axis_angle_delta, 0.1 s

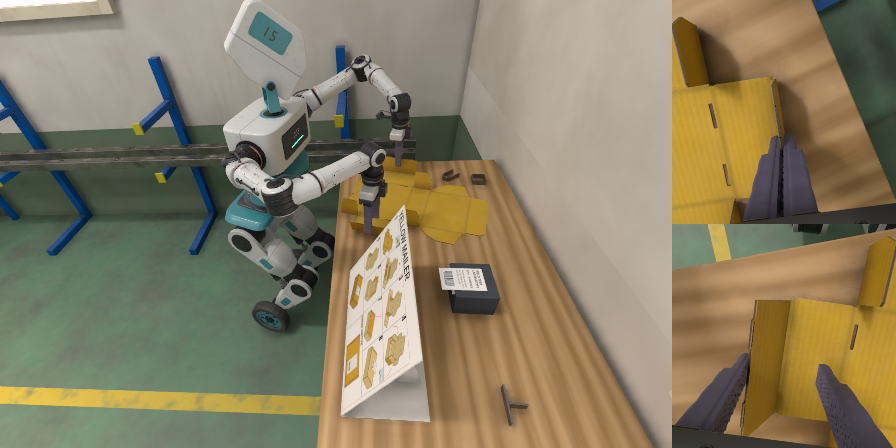R 483 -177 52, -1 0 -100, 3 100 0, 70. L 488 209 57, 0 4 -100, 2 100 4, 2. Base. Camera 722 -1038 820, -30 70 -65, 94 34 -7

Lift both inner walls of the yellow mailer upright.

right position: 0.0 0.0 0.0; rotation: 0.68 0.52 -0.51 0.1; gripper: 3.0
left position: 0.0 0.0 0.0; rotation: 0.49 -0.37 -0.79 0.1; gripper: 0.0
base: 0.0 0.0 0.0
